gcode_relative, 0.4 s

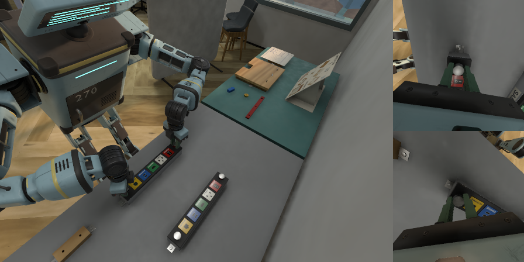R 448 -183 73, -2 3 -100, -71 70 3, 24. L 447 110 74, 0 0 -100, 99 -10 0, 24. Base. Camera 811 -338 805, -34 58 -74, 80 59 10

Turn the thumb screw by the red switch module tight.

T1 G91 G1 X-0.6 Y0.2 Z0.3 A-0.3 B0.3 C-46.2 S0.0
T2 G91 G1 X0.5 Y0.1 Z-0.2 A0.2 B0.0 C-46.5 S0.0
